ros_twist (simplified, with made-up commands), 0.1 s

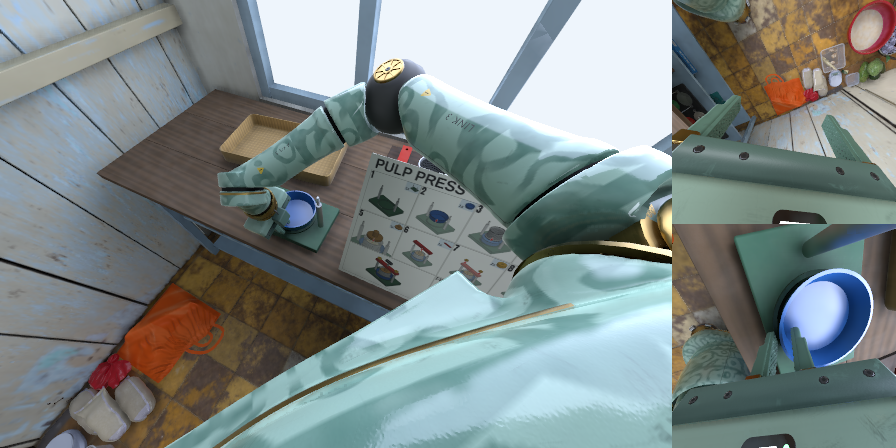R 497 -55 47, 14 -21 -97, 59 -77 25, 20. L 326 554 330, 0 0 -100, 0 100 0, 110. Base. Head -28 58. Camera 152 -32 557, 47 -25 -85, -47 -88 0

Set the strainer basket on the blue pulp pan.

right_twist: {linear: {x: -0.009, y: 0.004, z: 0.140}, angular: {x: 0.00, y: 0.00, z: 0.00}}
right_gripper: {position: 0.031}
left_twist: {linear: {x: 0.000, y: 0.000, z: 0.000}, angular: {x: 0.00, y: 0.00, z: 0.00}}
left_gripper: {position: 0.110}
cmd_vel: {linear: {x: 0.000, y: 0.000}, angular: {z: 0.00}}
head: {pan: 0.00, tilt: 0.00}
